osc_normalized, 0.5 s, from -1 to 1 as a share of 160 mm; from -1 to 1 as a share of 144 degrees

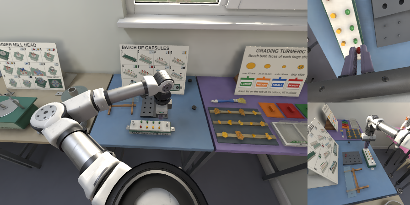R 616 -14 94, 1 0 -100, 100 0 1, 9. Base. Camera 247 4 624, 65 3 -76, 5 -100 0

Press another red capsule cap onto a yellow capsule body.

[-0.184, 0.022, -0.141, 0.000, 0.000, 0.000, 0.88, 0.000, 0.000, 0.000]
